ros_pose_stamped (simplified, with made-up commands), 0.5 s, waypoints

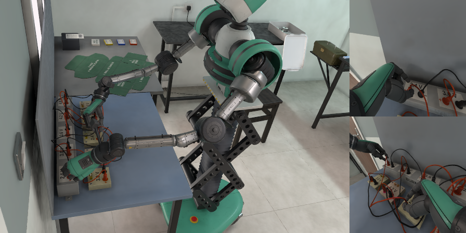R 590 20 72, -23 60 -76, 94 35 -1, 0, tips 15 38 123, 16 56 124, 6 44 74, -10 40 65, -22 39 59. L 711 276 114, 31 -54 -78, -86 -51 2, 10, tips 15 -29 124, 15 -65 126, 6 -43 74, -10 -40 66, -21 -39 60. Base. Camera 677 1140 972, -29 -76 -58, -95 28 12
right_pose: {position: {x: 0.5904, y: 0.0198, z: 0.0715}, orientation: {x: -0.537, y: -0.771, z: -0.193, w: 0.284}}
right_gripper: {position: 0.0000}
right_thumb: {thumb_x: 0.0154, thumb_y: 0.0375, thumb_z: 0.1234}
right_index: {index_x: 0.0163, index_y: 0.0555, index_z: 0.1244}
right_middle: {middle_x: 0.0065, middle_y: 0.0438, middle_z: 0.0736}
right_ring: {ring_x: -0.0099, ring_y: 0.0402, ring_z: 0.0655}
right_little: {little_x: -0.0216, little_y: 0.0395, little_z: 0.0591}
left_pose: {position: {x: 0.7109, y: 0.2763, z: 0.1136}, orientation: {x: 0.822, y: -0.464, z: 0.284, w: 0.170}}
left_gripper: {position: 0.0097}
left_thumb: {thumb_x: 0.0146, thumb_y: -0.0293, thumb_z: 0.1245}
left_index: {index_x: 0.0149, index_y: -0.0646, index_z: 0.1258}
left_middle: {middle_x: 0.0065, middle_y: -0.0433, middle_z: 0.0740}
left_ring: {ring_x: -0.0096, ring_y: -0.0404, ring_z: 0.0657}
left_little: {little_x: -0.0215, little_y: -0.0388, little_z: 0.0599}
base: {forward: 0.0000, left: 0.0000, turn_left: 0.000}

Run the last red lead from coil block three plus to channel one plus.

right_pose: {position: {x: 0.5895, y: 0.0216, z: 0.0610}, orientation: {x: -0.533, y: -0.774, z: -0.195, w: 0.281}}
right_gripper: {position: 0.0001}
right_thumb: {thumb_x: 0.0172, thumb_y: 0.0542, thumb_z: 0.1168}
right_index: {index_x: 0.0190, index_y: 0.0391, index_z: 0.1179}
right_middle: {middle_x: 0.0065, middle_y: 0.0439, middle_z: 0.0677}
right_ring: {ring_x: -0.0098, ring_y: 0.0401, ring_z: 0.0599}
right_little: {little_x: -0.0209, little_y: 0.0395, little_z: 0.0546}
left_pose: {position: {x: 0.7109, y: 0.2761, z: 0.1128}, orientation: {x: 0.822, y: -0.464, z: 0.284, w: 0.168}}
left_gripper: {position: 0.0098}
left_thumb: {thumb_x: 0.0146, thumb_y: -0.0294, thumb_z: 0.1245}
left_index: {index_x: 0.0146, index_y: -0.0642, index_z: 0.1257}
left_middle: {middle_x: 0.0064, middle_y: -0.0435, middle_z: 0.0739}
left_ring: {ring_x: -0.0097, ring_y: -0.0404, ring_z: 0.0654}
left_little: {little_x: -0.0214, little_y: -0.0386, little_z: 0.0600}
